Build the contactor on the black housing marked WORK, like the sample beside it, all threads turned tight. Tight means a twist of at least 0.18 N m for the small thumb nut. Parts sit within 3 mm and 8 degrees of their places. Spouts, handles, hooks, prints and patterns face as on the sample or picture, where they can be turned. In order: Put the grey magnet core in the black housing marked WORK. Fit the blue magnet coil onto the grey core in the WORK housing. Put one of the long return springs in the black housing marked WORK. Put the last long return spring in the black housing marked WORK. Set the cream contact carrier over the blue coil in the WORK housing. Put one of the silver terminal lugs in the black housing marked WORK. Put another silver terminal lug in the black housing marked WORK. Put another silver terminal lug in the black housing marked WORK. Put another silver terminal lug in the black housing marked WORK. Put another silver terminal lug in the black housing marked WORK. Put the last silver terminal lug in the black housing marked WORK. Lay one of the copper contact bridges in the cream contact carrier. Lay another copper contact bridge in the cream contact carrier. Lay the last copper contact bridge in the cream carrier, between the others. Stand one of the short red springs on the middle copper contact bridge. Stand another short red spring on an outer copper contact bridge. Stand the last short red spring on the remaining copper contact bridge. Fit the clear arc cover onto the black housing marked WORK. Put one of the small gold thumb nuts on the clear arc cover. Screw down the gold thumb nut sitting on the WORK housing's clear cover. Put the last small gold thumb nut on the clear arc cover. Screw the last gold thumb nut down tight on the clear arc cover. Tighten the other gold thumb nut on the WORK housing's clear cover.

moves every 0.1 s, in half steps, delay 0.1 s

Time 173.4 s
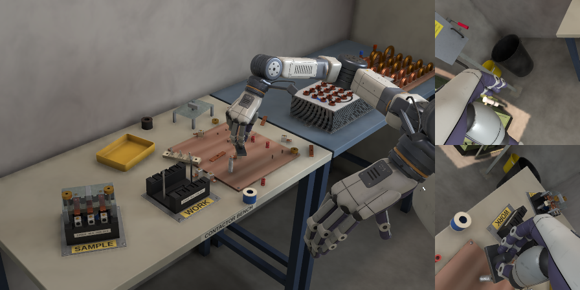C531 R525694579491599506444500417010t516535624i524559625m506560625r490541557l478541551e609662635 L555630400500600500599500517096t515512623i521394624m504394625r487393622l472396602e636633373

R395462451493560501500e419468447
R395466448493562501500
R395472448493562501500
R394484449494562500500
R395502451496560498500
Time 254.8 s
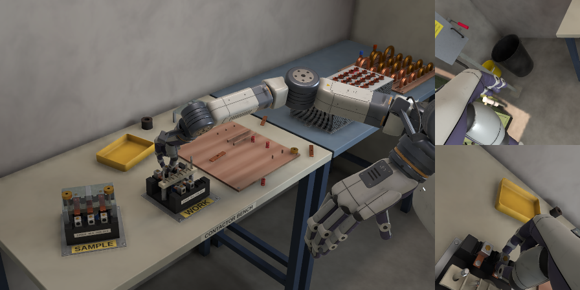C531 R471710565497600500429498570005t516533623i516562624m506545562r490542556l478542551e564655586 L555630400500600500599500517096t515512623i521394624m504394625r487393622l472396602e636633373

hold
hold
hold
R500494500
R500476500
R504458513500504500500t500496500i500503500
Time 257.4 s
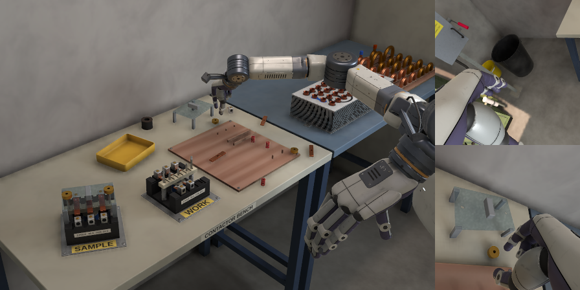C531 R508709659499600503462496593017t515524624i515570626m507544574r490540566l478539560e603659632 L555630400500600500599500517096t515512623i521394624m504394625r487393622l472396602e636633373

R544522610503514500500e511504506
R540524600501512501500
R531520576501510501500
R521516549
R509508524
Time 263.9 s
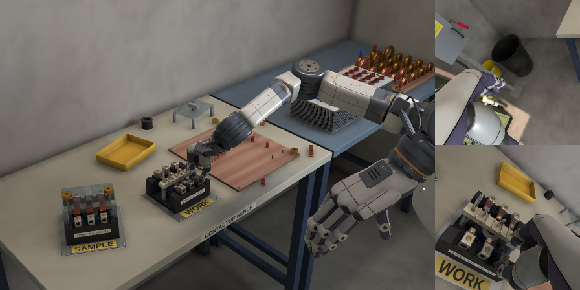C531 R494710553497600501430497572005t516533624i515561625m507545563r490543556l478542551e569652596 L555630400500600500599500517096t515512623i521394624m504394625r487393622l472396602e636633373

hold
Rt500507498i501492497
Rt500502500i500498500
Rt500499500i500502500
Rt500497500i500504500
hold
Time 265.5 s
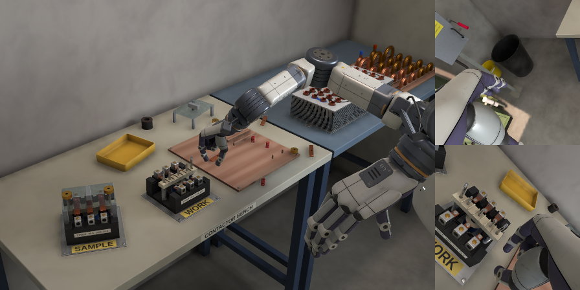C531 R505701564499600499413500549012t516528624i516566625m506544569r490541563l479539557e583650615 L555630400500600500599500517096t515512623i521394624m504394625r487393622l472396602e636633372

R511510509m500500502r500500502
Rm500500502
Rm500500502
Rm500500502
Rt500500501m500500502
Rt508503501i500504501m500500503
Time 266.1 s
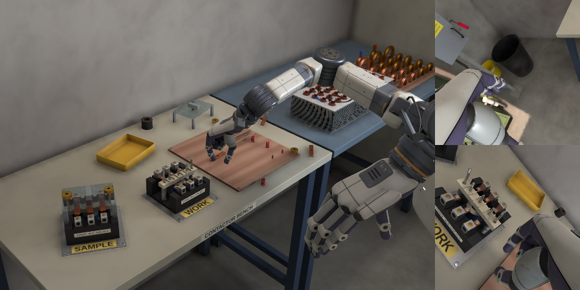C531 R509703567501600497408502539013t515527624i516566625m506543573r490540566l478539559e588652620 L555630400500600500599500517096t515512623i521394624m504394625r487393622l472396602e636633373

Rt532518496i499526499m499505523r500498508l501499503
Rt548537482i503552490m496540550r498513538l499502522
Rt543552466i508565476m497593536r493558553l490529543
Rt515557456i510549474m498599506r493601523l481573530
Rt492545465i508525482m503566482l483577505
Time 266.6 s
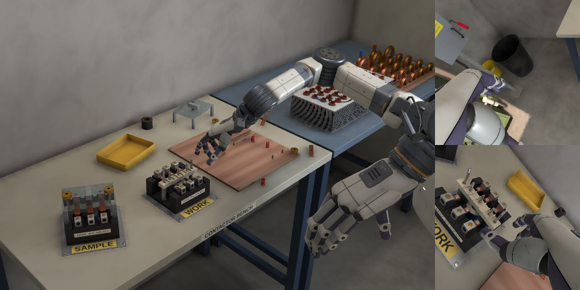C531 R509703567501600497408502539033t569569601i520628611m502607627r486571618l476552595e588652620 L555630400500600500599500517096t515512623i521394624m504394625r487393622l472396602e636633373

Rt491523480m502519489l487550486
Rt491508494i502500500m501502499r500510492l497517488
Rt497495508i502491509m500466517r501487509l499499500
Rt491488515i503484514m501414505r503439517l505469514
Rt484481517i502472519m501400462r506404486l515429501
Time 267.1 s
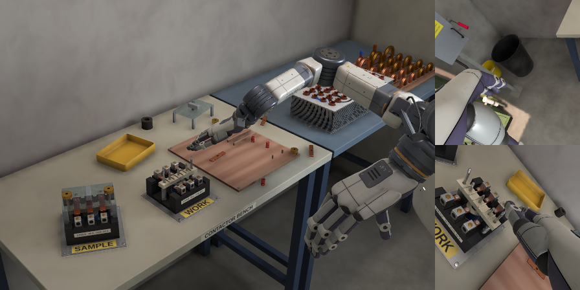C531 R509703567501600497408502539017t557600579i527637605m504626621r484630610l459616592e588652620 L555630400500600500599500517096t515512623i521394624m504394625r487393622l472396602e636633373

Rt478483512m501434441r506419446l518426468
Rt482490505m500479454l509453452
Rt491494502i500495502m500498484l505489466
Rt497497500m500500493l503500489
Rt500497501r500501495l501501495
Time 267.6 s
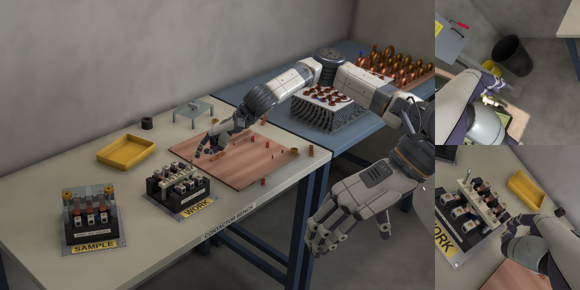C531 R509703567501600497408502539000t533581594i528611621m505539568r490537563l477537558e588652620 L555630400500600500599500517096t515512623i521394624m504394625r487393622l472396602e636633373

R510500510500492500500
R523496525497480500500r500500498l500500498
R548498548494462497500r500500499l500500499
R572504570492448497500
R586512584490438496500
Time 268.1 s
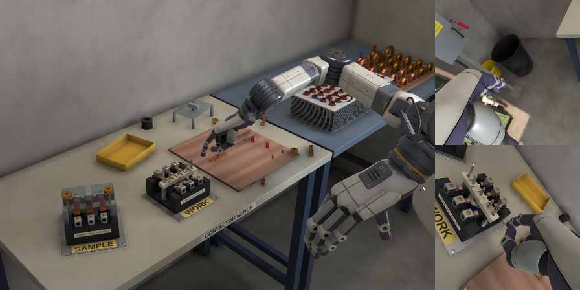C531 R515703573502600496403503524000t533578595i529610621m505540564r490537559l478537554e595654626 L555630400500600500599500517096t515512623i521394624m504394625r487393622l472396602e636633372

R589514587489434497500
R589518587489432497500
R589520587489432500500
R589522587487432501500
R589522587486432500500e593538511
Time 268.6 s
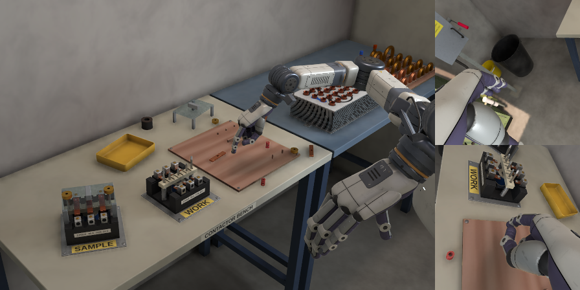C531 R534706591508599490403505475000t533578595i529610621m505540564r490537559l478537554e626665641 L555630400500600500599500517096t515512623i521394624m504394625r487393622l472396602e636633372

R589522587486432500500e573536505
R587524585484430501500e557530501
R589524587483432502500e541520500
R587526585483432502500e528516498
R589526587484432504500e510512499
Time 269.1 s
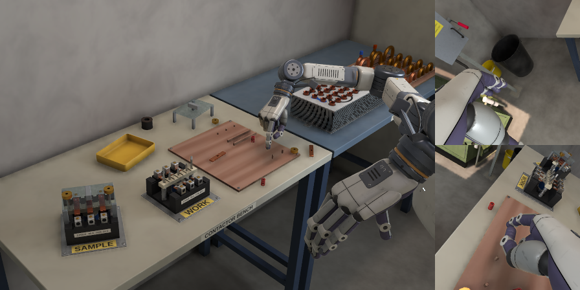C531 R558712613513598483434496425000t533578595i529610621m505540564r490537559l478537554e645673642 L555630400500600500599500517096t515512623i521394624m504394625r487393622l472396602e636633373

R589528587483432505500
R587530585482434504500
R584530583482436504500
R568528568486446502500
R548524548490460501500
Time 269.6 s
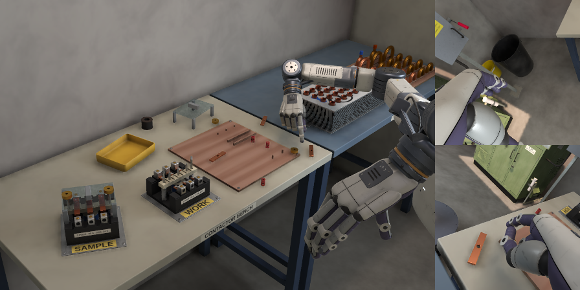C531 R578719633518596476481480404000t533578595i529610621m505540564r490537559l478537554e646674642 L555630400500600500599500517096t515512623i521394624m504394625r487393622l472396602e636633373

R526516527494476500500
hold
R501502501501496499500
R500500500
hold
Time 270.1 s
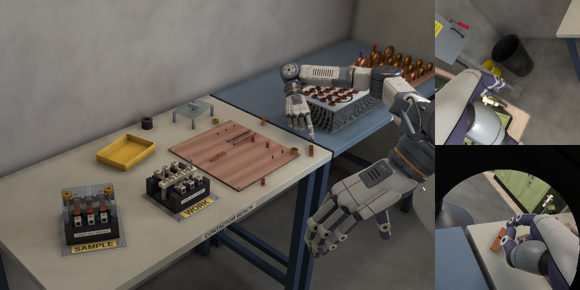C531 R583721638520595476496476403000t533578595i529610621m505540564r490537559l478537554e643673642 L555630400500600500599500517096t515512623i521394624m504394625r487393622l472396602e636633373

R500502500
R502514496
R504526493
R504536490500500497500
R503536492
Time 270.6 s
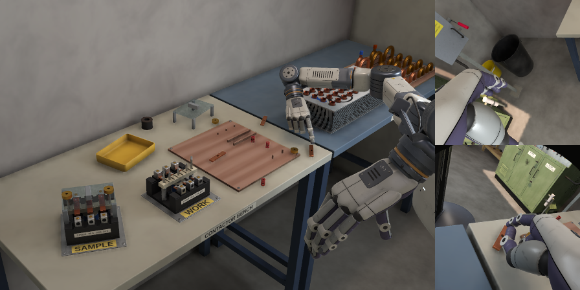C531 R584724637521595476496477403000t533578595i529610621m505540564r490537559l478537554e644673642 L555630400500600500599500517096t515512623i521394624m504394625r487393622l472396602e636633373

R503534492500500497500
R503526494
R502514496
hold
hold
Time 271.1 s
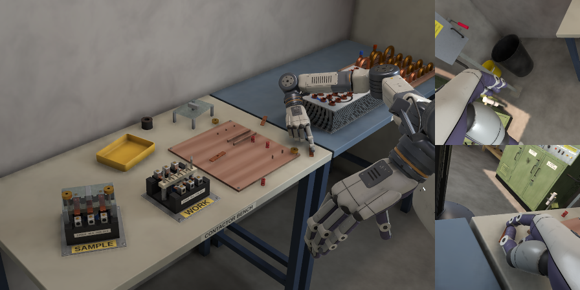C531 R584730636522594476495477403000t533578595i529611621m505540564r490537559l478537554e643673642 L555630400500600500599500517096t515512623i521394624m504394625r487393622l472396602e636633373

R500502500i500499501
Ri500498501
hold
R500504500
R499504501
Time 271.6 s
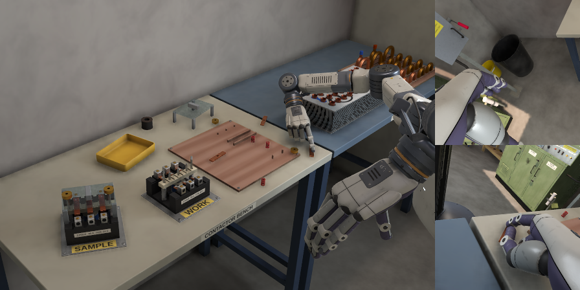C531 R584730635522594476495476403000t533578595i529611621m505540564r490537559l478537554e643673642 L555630400500600500599500517096t515512623i521394624m504394625r487393622l472396602e636633373

R494504506i499497501
R488504511
R483506517
R480508519i498495502
R480510519501500499500
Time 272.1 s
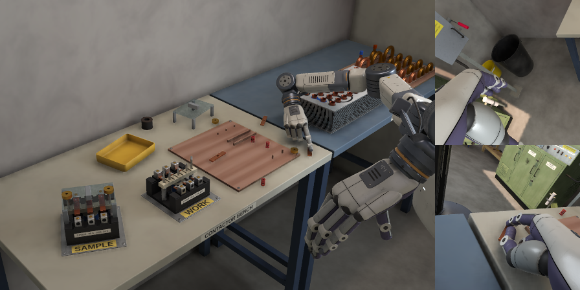C531 R582731637522594476495476403000t533578595i530612620m505540564r490537559l478537554e640672642 L555630400500600500599500517096t515512623i521394624m504394625r487393622l472396602e636633373

R480510519
R481512518i497493503
R483512517i496492503
R487512515i496491503
Ri495488504
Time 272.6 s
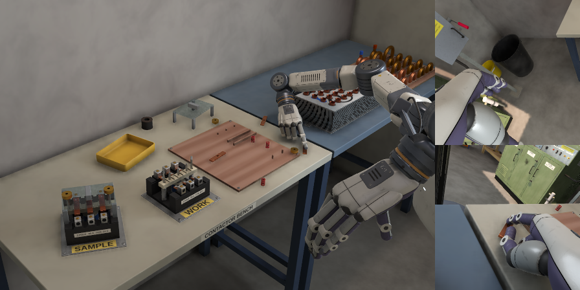C531 R579732641523594475495475403000t533578595i531616619m505540564r490537559l478537554e631669642 L555630400500600500599500517096t515512623i521394624m504394625r487393622l472396602e636633373

Ri495489504
R498508504i494486505
Ri494485505
Ri494484506
R499502501500500500500i494484506
R497494506503500500500i494484506
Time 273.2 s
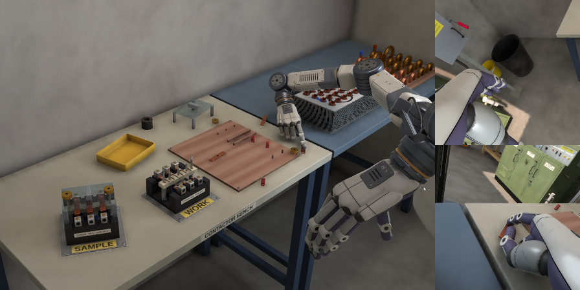C531 R578732641523594474496475403000t533578595i530614619m505540564r490537559l478537554e630669641 L556630399500600500599500517096t515512623i521394624m504394625r487393622l472396602e636633373

R496486507507502502500i495485505
R493472510i497487503
R494458508507502502500
R494456506i500498500
R496466504i503508498
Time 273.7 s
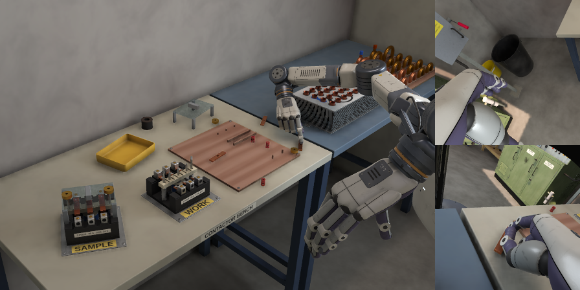C531 R577725643522595477495477403000t533578595i524597624m505540564r490537559l478537554e631669642 L555630400500600500599500517096t515512623i521394624m504394625r487393622l472396602e636633373

R497482503i504512497
R499494501i503509498
Ri502505499
hold
hold
R500490500
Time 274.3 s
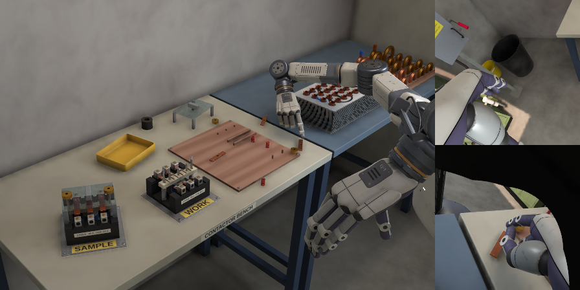C531 R576722643522595477495478403000t533578595i529610622m505540564r490537559l478537554e632669642 L555630400500600500599500517096t515512623i521394624m504394625r487393622l472396602e636633373

R500482500
R500484500
hold
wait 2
Rt500498502i499500500
Rt499484516i496499501m500500502r500500501
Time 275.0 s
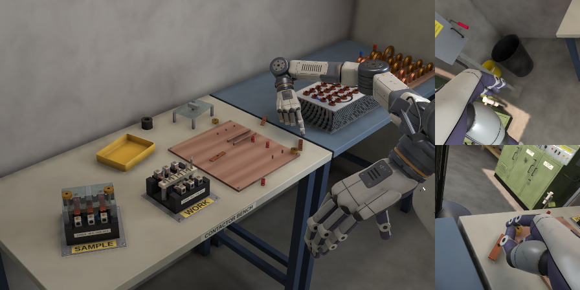C531 R576719643522595477495478403000t533578595i529610622m505540564r490537559l478537554e633669642 L555630400500600500599500517096t515512623i521394624m504394625r487393622l472396602e636633373

Rt494460529i492497502m501501505l500500501
Rt489425527i491496502m501502507r500502505l501501503
Rt486435515i493496501m501501506r500501504
Rt488455502i494498501m500502505l501501504
Rt492476496m500502504r500500502
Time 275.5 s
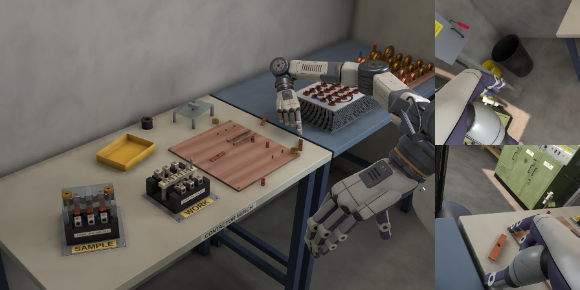C531 R576720643522595477495478403046t523513627i519606624m506542571r490539562l479538556e633669642 L555630400500600500599500517096t515512623i521394624m504394625r487393622l472396602e636633373

Rt496486496l500501502
Rm500501501r500501501
R499496501503506500500t499512500i499490501r500502502
R494492506507514499500t499516499i499488501
R488488511511528497500t500516495i500488500
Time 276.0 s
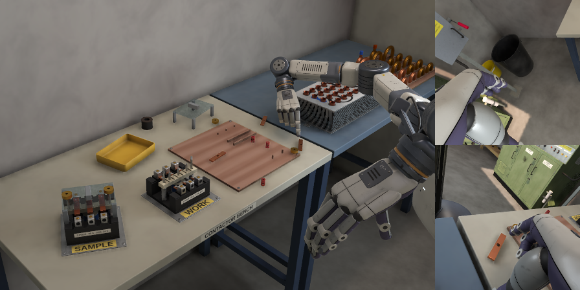C531 R576719643522595477494478403067t515491623i515602625m506544574r490539565l478539559e633669642 L555630400500600500599500517096t515512623i521394624m504394625r487393622l472396602e636633373

R480488519516542496500t500512488i500488490
R473490526520554498500t501511485i501487485
R470494532521560499500t501511488i501489484
R470496532521560499500t501513493i501491491
R468498533520562500500t501509497i501490496
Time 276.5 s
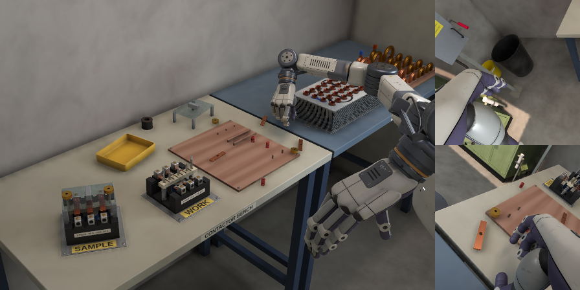C531 R570717649517597484456493411028t516517608i516578609m506544574r490540566l478539559e639671642 L555630400500600500599500517096t515512623i521394624m504394625r487393622l472396602e636633373

R467500532518562502500t501505499i501494499
R468502533520562503500t500500499i501495500
R470502532518562505500t500499500
R470504532517562503500
R470504532515562505500i500499499
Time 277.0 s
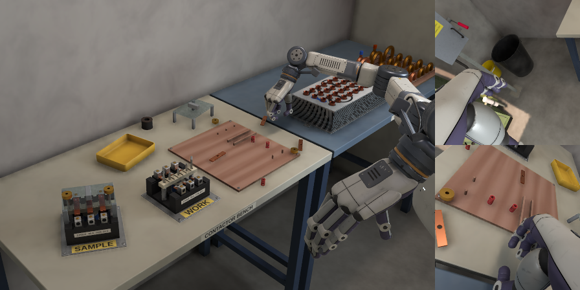C531 R562717658509599492417503444018t517523606i517569608m506544574r490540566l478539559e647673642 L555630400500600500599500517096t515512623i521394624m504394625r487393622l472396602e636633373

R468506530514562506500t500503499i500496498m500500498r500500498l501500499
R468506530514562509500t500501500i500499500m499500500r500499500l501500500
R468508530514562509500t500504499i500497499m500500499r500500499l500500499
R470508532512562510500t500501501i499502501m500500501r500500501l500500501e513500499
R470512529511562512500i500502501
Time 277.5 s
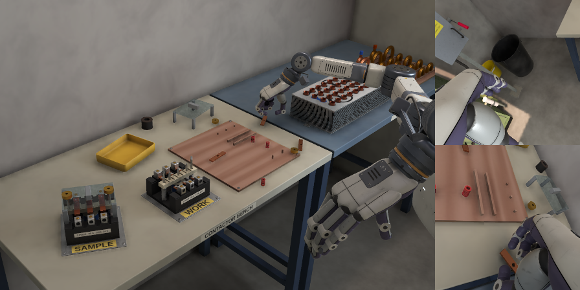C531 R555719665502600501400502492014t517526606i518566607m506543573r490540565l479539559e653672642 L555630400500600500599500517096t515512623i521394624m504394625r487393622l472396602e636633373

R475514523510552510500
R484514515507538507500
R491510508504522504500
hold
hold
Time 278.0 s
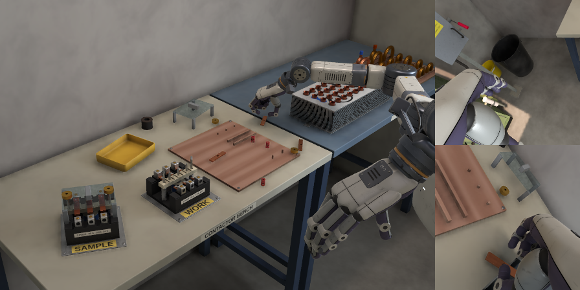C531 R550721670497600507403496525015t517526607i517568608m506544574r490540566l479539560e654671642 L555630400500600500599500517096t515512623i521394624m504394625r487393622l472396602e636633373

hold
R500512500
R499524501497502500500t500504500i500495500
R499534501t500503499i500498499r500500499l500500499
R497536500t500504500i500496500r499500500l501500500
R497530500t500501499i500499499r500500499l500500499
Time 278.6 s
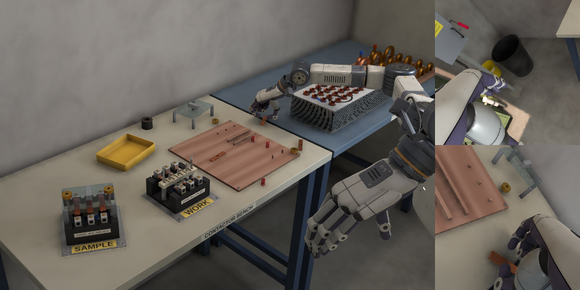C531 R550725670497600505404496526011t517528607i517565608m506544574r490540566l479539560e654671642 L555630400500600500599500517096t515512623i521394624m504394625r487393622l472396602e636633373

R499522499t500501500i500498500r500500501l500500501
R500512500t500500499i500498499r501500500l500500499
Rt501500500i500499500l500500501
Rt500501500i500498500r500500499l501500500
Rt500503501i500496501r499500500
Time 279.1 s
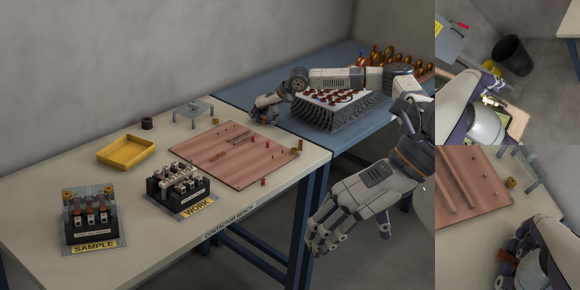C531 R549730670497600506404496526009t517530606i518564607m506544574r490540566l479539559e653671642 L555630400500600500599500517096t515512623i521394624m504394625r487393622l472396602e636633373

Rt500504501
Rt500504500i500495500
Rt500503500i501495500
Rt500499499i500499499
Rt500500498i500498498m500500499l500500499
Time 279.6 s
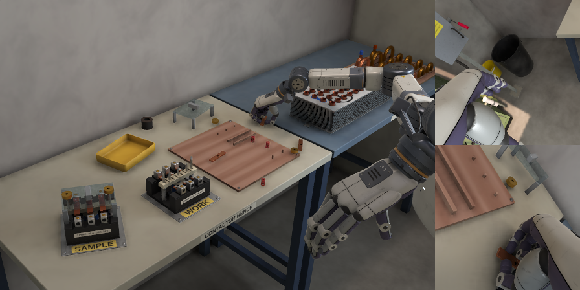C531 R549730670497600506404496526002t517534607i518559609m506543574r490540566l479539560e653671642 L555630400500600500599500517096t515512623i521394624m504394625r487393622l472396602e636633373

Rt501503497i501496497m500500497r500500497l500500498
Rt501505498i501495498l501500497
Rt501504499i501496499m500500497r500500497
Rt501505498i501494498m500500497r500500497l501500497
R499500499t501506497m500500497
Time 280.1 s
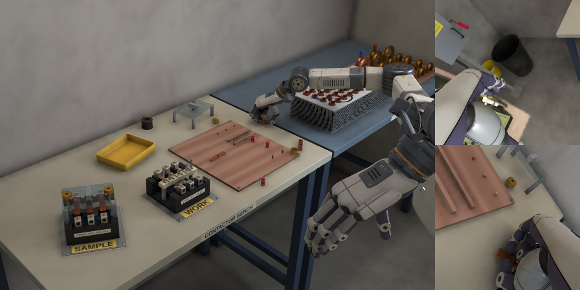C531 R549730670497600506404496526003t518534606i519559608m506544571r490540563l479539557e653671642 L555630400500600500599500517096t515512623i521394624m504394625r487393622l472396602e636633373

R496486493500498500500i501493497m500500497r500500497l500500498
R489470483500494500500m500500497r500501497l500500498
R474458456501486501500
R459454425503478503500t500506497m500500497r500501498l500501498e484502501
R447454404503472503500e472502502
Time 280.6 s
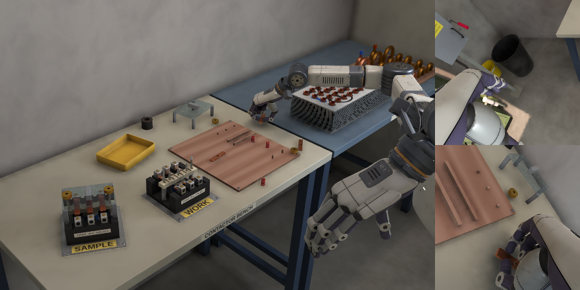C531 R546724665496600506402495520002t518534606i519558608m506544566r490540559l479539553e652670642 L555630400500600500599500517096t515512623i521394624m504394625r487393622l472396602e636633373

R442456398501472504500
R440460397500472503500m500501498r500501498l500501499
R442462395501472504500
R442462395503470503500
R442462395503470503500r500502499l500501499
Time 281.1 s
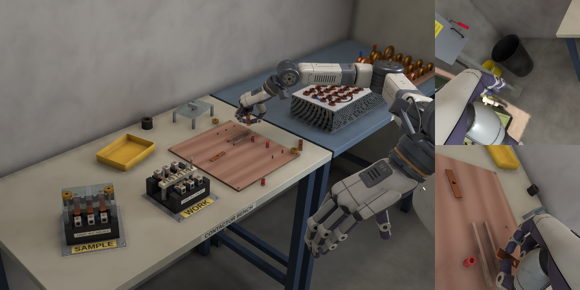C531 R534715643493600506400493500003t518534606i519558608m506545563r490541556l478541552e644669642 L555630400500600500599500517096t515512623i521394624m504394625r487393622l472396602e636633373

R442462395503472503500
R440464394503472503500
R442466395503472503500
R442466395503470503500
R442466395504472504500
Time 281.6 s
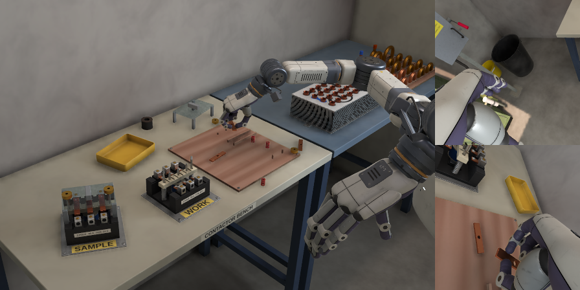C531 R518706615488599507404491473003t518534606i519558608m506545563r490543556l478542551e628665641 L555630400500600500599500517096t515512623i521394624m504394625r487393622l472396602e636633373

R442464395504472504500
R442466395504472504500
R440466394504472504500e417472463
R440468394504472504500
R442466395504472504500
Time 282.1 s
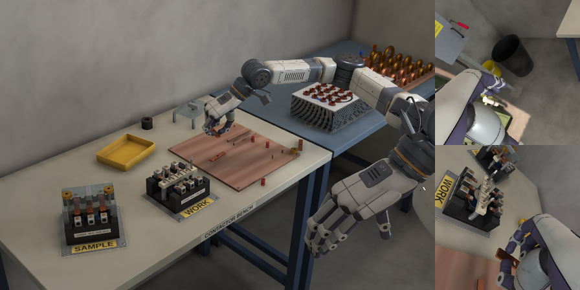C531 R504698590484598507413489451003t518534606i519558608m506545563r490543556l478542551e608661634 L555630400500600500599500517096t515512623i521394624m504394625r487393622l472396602e636633373

R443468394506472503500
R442472395506472503500
R443482400506472503500
R448496408506476503500
R467534440503484503500e456502459
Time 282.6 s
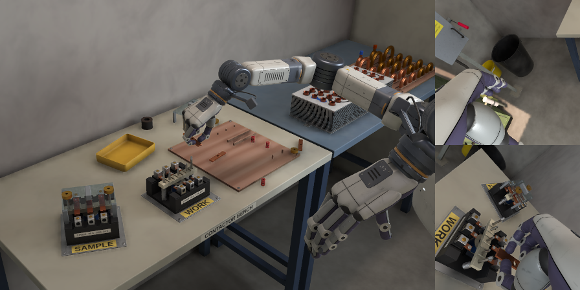C531 R490691565480598507427490432003t518534606i519558608m506545563r490543556l478542551e588656621 L555630400500600500599500517096t515512623i521394624m504394625r487393622l472396602e636633373

R486568474
R500576500
R503560503
R501532501
hold
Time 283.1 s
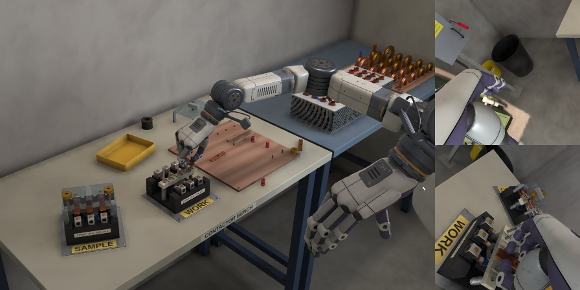C531 R487704560479597507431490428003t518534606i519558608m506545563r490543556l478542551e583659616 L555630400500600500599500517096t515512623i521394624m504394625r487393622l472396602e636633373

hold
hold
hold
R500502500503500497500
R501504499507502493500
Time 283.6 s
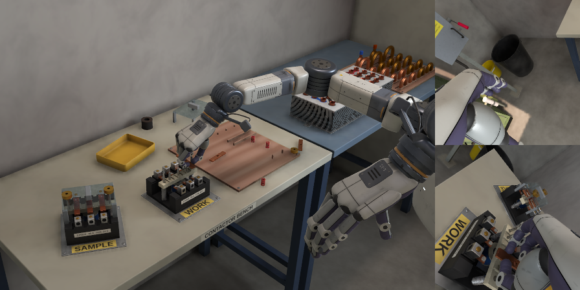C531 R487705560479597507431490429003t518534606i519558608m506545563r490543556l478542551e583660616 L555630400500600500599500517096t515512623i521394624m504394625r487393622l472396602e636633373

R503508500509502495500
R503510500506502497500
R501514501
R500514500
R500514500
